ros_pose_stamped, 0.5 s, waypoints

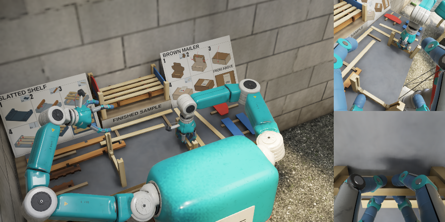R 384 -83 74, -1 0 -100, 71 -71 0, 14, tips 0 -14 122, 14 0 122, 0 14 123, -14 0 123. L 379 281 366, 27 -82 -50, -31 -57 76, 110, tips 0 62 123, 61 0 123, 0 -61 123, -61 0 123. Base. Camera -669 468 1293, 69 -30 -66, -41 -91 -2
right_pose: {position: {x: 0.3842, y: -0.0828, z: 0.0744}, orientation: {x: -0.924, y: -0.383, z: 0.005, w: 0.000}}
right_gripper: {position: 0.0141}
right_thumb: {thumb_x: 0.0000, thumb_y: -0.0135, thumb_z: 0.1221}
right_index: {index_x: 0.0137, index_y: 0.0000, index_z: 0.1224}
right_middle: {middle_x: 0.0000, middle_y: 0.0140, middle_z: 0.1226}
right_ring: {ring_x: -0.0138, ring_y: 0.0000, ring_z: 0.1226}
left_pose: {position: {x: 0.3794, y: 0.2809, z: 0.3658}, orientation: {x: 0.862, y: -0.075, z: 0.197, w: 0.460}}
left_gripper: {position: 0.1097}
left_thumb: {thumb_x: 0.0000, thumb_y: 0.0616, thumb_z: 0.1231}
left_index: {index_x: 0.0614, index_y: 0.0000, index_z: 0.1234}
left_middle: {middle_x: 0.0000, middle_y: -0.0614, middle_z: 0.1229}
left_ring: {ring_x: -0.0615, ring_y: 0.0000, ring_z: 0.1231}
base: {forward: 0.0000, left: 0.0000, turn_left: 0.000}

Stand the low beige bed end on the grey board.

right_pose: {position: {x: 0.3848, y: -0.0836, z: 0.0739}, orientation: {x: -0.922, y: -0.387, z: 0.005, w: 0.000}}
right_gripper: {position: 0.0361}
right_thumb: {thumb_x: 0.0000, thumb_y: -0.0278, thumb_z: 0.1223}
right_index: {index_x: 0.0279, index_y: 0.0000, index_z: 0.1224}
right_middle: {middle_x: 0.0000, middle_y: 0.0278, middle_z: 0.1227}
right_ring: {ring_x: -0.0281, ring_y: 0.0000, ring_z: 0.1228}
left_pose: {position: {x: 0.3789, y: 0.2806, z: 0.3664}, orientation: {x: 0.863, y: -0.069, z: 0.198, w: 0.460}}
left_gripper: {position: 0.1098}
left_thumb: {thumb_x: 0.0000, thumb_y: 0.0618, thumb_z: 0.1230}
left_index: {index_x: 0.0617, index_y: 0.0000, index_z: 0.1234}
left_middle: {middle_x: 0.0000, middle_y: -0.0618, middle_z: 0.1229}
left_ring: {ring_x: -0.0618, ring_y: 0.0000, ring_z: 0.1230}
base: {forward: -0.0001, left: 0.0000, turn_left: 0.000}
